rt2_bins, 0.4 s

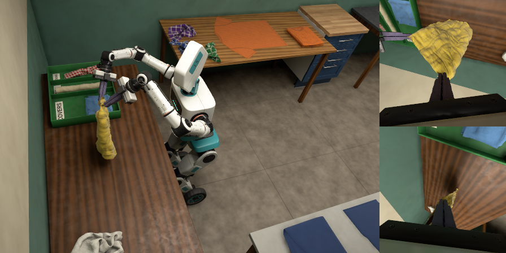R 588 -117 303, 33 58 -74, -90 -4 -43, 2. L 577 121 487, 69 -18 -70, -12 92 -36, 1. Base. Camera 690 1252 1606, -32 -59 -74, -93 34 12

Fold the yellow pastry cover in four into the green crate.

0 147 106 161 101 92 109 254 151 136 120 138 110 135 255 128 128 128
